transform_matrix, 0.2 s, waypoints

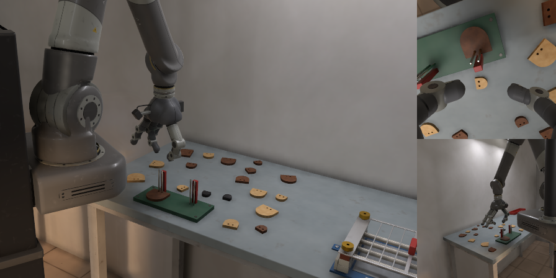R 378 162 132, 0 1 -100, -9 100 1, 53, tips 0 -39 163, 30 118 162, 0 37 165, -30 118 162. Base. Camera -206 -921 638, 53 77 -35, 83 -55 5
matrix: -0.996 -0.094 0.004 0.378 -0.094 0.996 0.006 0.162 -0.005 0.006 -1.000 0.132; gripper: 0.053; thumb: 0.000 -0.039 0.163; index: 0.030 0.118 0.162; middle: 0.000 0.037 0.165; ring: -0.030 0.118 0.162
base: 0.000 0.000 0.000

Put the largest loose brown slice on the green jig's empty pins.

matrix: -0.943 0.333 -0.002 0.402 0.333 0.943 0.001 0.187 0.002 0.001 -1.000 0.139; gripper: 0.054; index: 0.030 0.124 0.157; middle: 0.000 0.038 0.165; ring: -0.030 0.124 0.157
